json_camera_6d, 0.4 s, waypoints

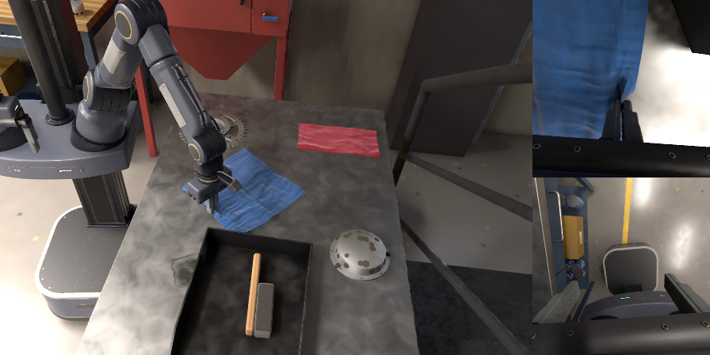R -577 -69 970, -5 71 70, -100 0 -7, 110. L -146 82 1174, -4 71 71, -71 48 -52, 2. Camera 903, 4 -71 -70
{"right": {"position": [-0.577, -0.069, 0.970], "rotation": [0.050, 0.705, -0.707, -0.998, 0.002, -0.068], "gripper": 0.110}, "left": {"position": [-0.146, 0.082, 1.174], "rotation": [0.705, 0.520, -0.482, -0.708, 0.479, -0.519], "gripper": 0.002}}

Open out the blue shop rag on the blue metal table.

{"right": {"position": [-0.577, -0.069, 0.970], "rotation": [0.050, 0.706, -0.707, -0.998, 0.002, -0.068], "gripper": 0.110}, "left": {"position": [-0.143, 0.078, 1.173], "rotation": [0.705, 0.523, -0.479, -0.673, 0.279, -0.685], "gripper": 0.000}}
